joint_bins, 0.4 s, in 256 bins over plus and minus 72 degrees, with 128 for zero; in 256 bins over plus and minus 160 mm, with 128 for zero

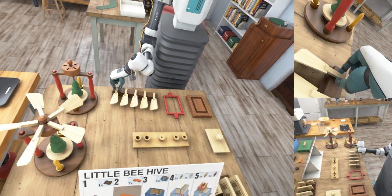R joints 7 7 92 -30 -98 86, 394 -380 43, 1 0 -100, -3 -100 0, 1, tips 15 33 125, 16 56 126, 6 43 73, -10 40 65, -21 39 59. Torso joints 396. Base. Camera 1049 -298 714, -67 11 -74, -2 99 17

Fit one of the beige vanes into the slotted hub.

128 128 134 126 124 130 0 128 131 127 128 126 127 128 128 125 128 128 126 129 129 126 128 128 128 128
